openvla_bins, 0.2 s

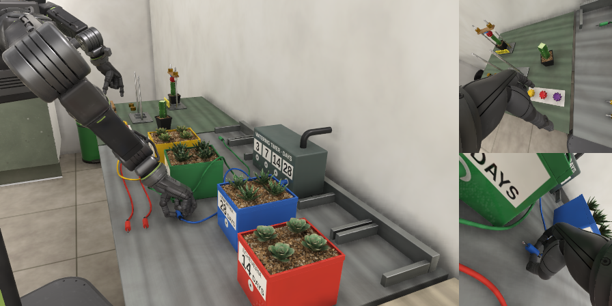R -121 160 863, 2 98 21, 98 -6 18, 5, tips 15 27 90, 15 51 91, 5 38 53, -9 36 47, -18 35 42. L -433 -224 1320, -1 100 8, -44 7 -90, 53, tips 12 5 105, 12 -84 105, 5 -37 63, -8 -34 55, -18 -33 50. Base. Camera 1300, 1 -92 -38

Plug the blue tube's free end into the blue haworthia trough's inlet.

129 122 122 128 128 128 39 128 124 129 127 132 128 128 128 131 128 129 131 128 127 129 128 128 128 128 128 128 166 128 128 128 128 128 128 128 128 128 128 128 128 128 128 128 128 128 128
